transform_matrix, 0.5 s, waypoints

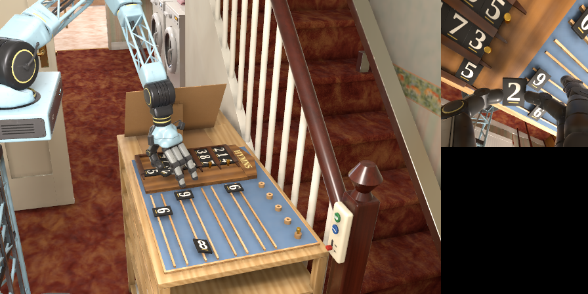R 504 77 87, 6 -7 -100, 63 -77 9, 36, tips 0 -32 158, 30 99 174, 0 28 160, -30 99 174. Camera 387 -1372 936, 18 87 -46, 98 -19 3
matrix: 0.774 0.630 0.064 0.504 0.633 -0.771 -0.069 0.077 0.006 0.094 -0.996 0.087; gripper: 0.036; thumb: 0.000 -0.032 0.158; index: 0.030 0.099 0.174; middle: 0.000 0.028 0.160; ring: -0.030 0.099 0.174

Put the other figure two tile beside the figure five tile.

matrix: 0.860 0.508 0.049 0.491 0.510 -0.857 -0.073 0.081 0.005 0.088 -0.996 0.079; gripper: 0.022; thumb: 0.000 -0.028 0.157; middle: 0.000 0.022 0.158; ring: -0.030 0.099 0.175
